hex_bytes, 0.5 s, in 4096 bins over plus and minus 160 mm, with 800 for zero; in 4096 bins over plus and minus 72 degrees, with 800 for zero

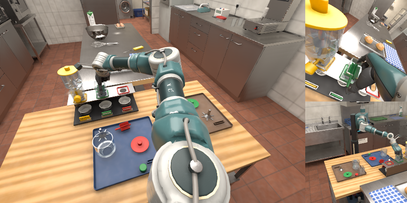R -297 489 665, -16 99 -6, -30 1 95, 64, tips 15 -7 125, 15 99 126, 6 45 62, -10 43 56, -22 41 51. Base. Head -71 42. Camera 672, 0 67 74, 100 0 0

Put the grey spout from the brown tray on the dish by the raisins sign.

84F80562F8008008005017FF7DC7F67FB82C7EA8007F287E80A7D98587FF7EE841800800800800800
